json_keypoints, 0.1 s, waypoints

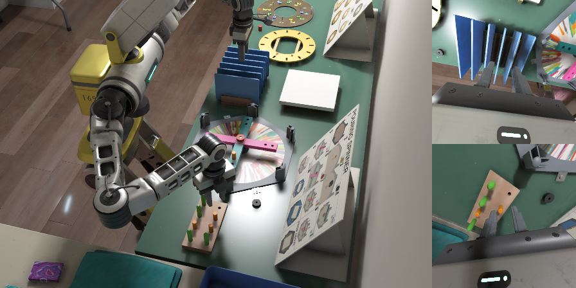R 361 -282 90, 0 1 -100, 75 66 0, 31. L 341 305 184, 0 0 -100, -7 -100 0, 41. Base. Camera 611 -1177 1227, -18 69 -70, 98 21 -5
{"right": {"points": [361.2, -282.9, 209.9, 341.7, -299.0, 89.9, 380.1, -265.4, 90.0]}, "left": {"points": [340.5, 304.7, 304.0, 338.5, 274.6, 183.9, 342.6, 335.7, 184.2]}, "base": [0.0, 0.0, 0.000]}

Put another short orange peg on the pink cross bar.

{"right": {"points": [360.2, -301.3, 194.8, 341.0, -317.2, 74.7, 379.4, -283.7, 74.9]}, "left": {"points": [341.0, 304.8, 303.7, 339.0, 274.7, 183.5, 343.1, 335.9, 183.8]}, "base": [0.1, -0.1, 0.000]}
